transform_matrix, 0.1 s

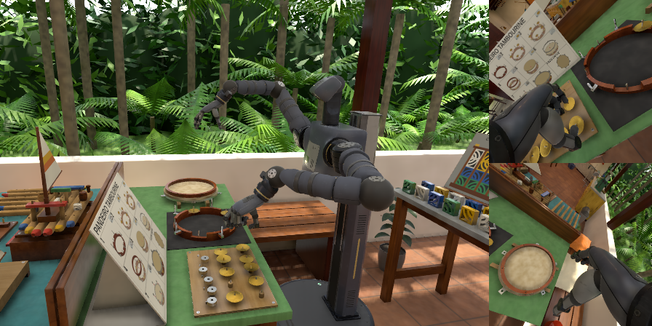R 549 -308 328, 0 0 -100, 100 0 0, 96, tips 15 -12 123, 21 106 124, 4 106 125, -13 107 122, -28 104 102. L 474 308 74, 3 0 -100, -100 0 -3, 32, tips 15 -15 109, 16 -80 109, 6 -44 74, -10 -40 66, -22 -39 59. Base. Camera 652 1300 581, -17 -95 -26, -99 17 4
right matrix: -0.001 1.000 -0.001 0.549 1.000 0.001 0.001 -0.308 0.001 -0.001 -1.000 0.328; gripper: 0.096; thumb: 0.015 -0.012 0.123; index: 0.021 0.106 0.124; middle: 0.004 0.106 0.125; ring: -0.013 0.107 0.122; little: -0.028 0.104 0.102
left matrix: -0.002 -1.000 0.027 0.474 -1.000 0.002 -0.003 0.308 0.003 -0.027 -1.000 0.074; gripper: 0.032; thumb: 0.015 -0.015 0.109; index: 0.016 -0.080 0.109; middle: 0.006 -0.044 0.074; ring: -0.010 -0.040 0.066; little: -0.022 -0.039 0.059
base: 0.000 0.000 0.000

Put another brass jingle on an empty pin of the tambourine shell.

right matrix: 0.000 1.000 0.000 0.549 1.000 0.000 0.000 -0.308 0.000 0.000 -1.000 0.328
left matrix: -0.027 -0.999 0.027 0.471 -1.000 0.027 -0.003 0.361 0.003 -0.027 -1.000 0.072; gripper: 0.033; little: -0.021 -0.039 0.059
